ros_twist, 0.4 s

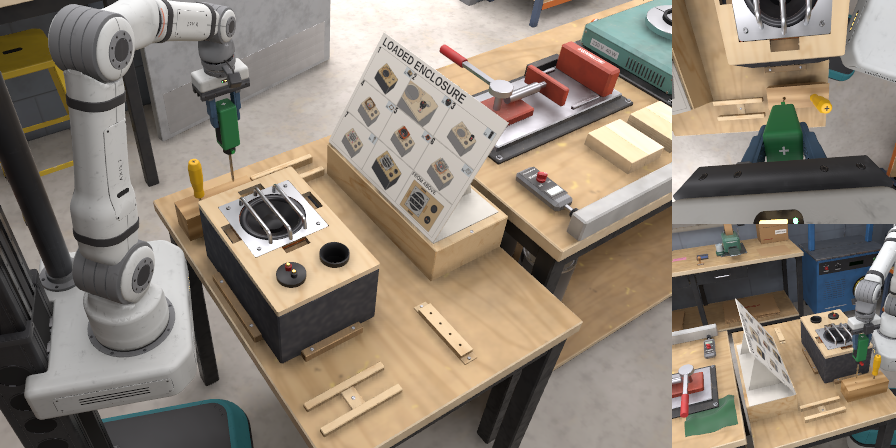R 297 366 281, 0 0 -100, -94 -35 0, 42. Base. Camera 249 -859 1143, 17 69 -70, 98 -22 2

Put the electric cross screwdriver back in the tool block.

twist: {linear: {x: -0.001, y: 0.002, z: -0.034}, angular: {x: 0.00, y: 0.00, z: 0.00}}
gripper: {position: 0.029}
cmd_vel: {linear: {x: 0.000, y: 0.000}, angular: {z: 0.000}}
